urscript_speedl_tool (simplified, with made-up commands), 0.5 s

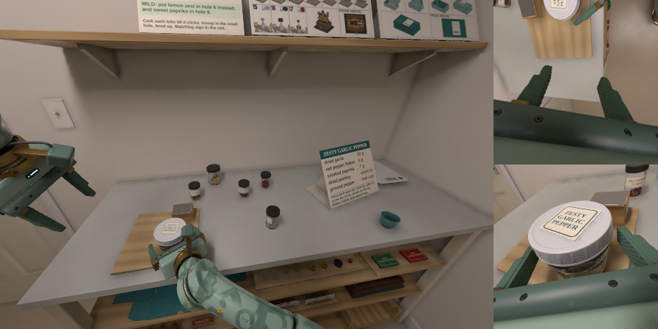R -224 456 372, -60 25 76, 78 0 62, 110. L -340 241 268, 5 95 31, -16 32 -93, 66. Base. Camera 508, 0 48 88, 100 0 0

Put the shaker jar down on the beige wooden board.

right: speedl(in_tool([0.037, -0.002, -0.150, -0.01, 0.00, 0.01]), a=5)
right: rq_move(0)
left: speedl(in_tool([0.000, 0.000, 0.000, 0.00, 0.00, 0.00]), a=5)
left: rq_move(103)
set_base([0.000, 0.000, 0.000])
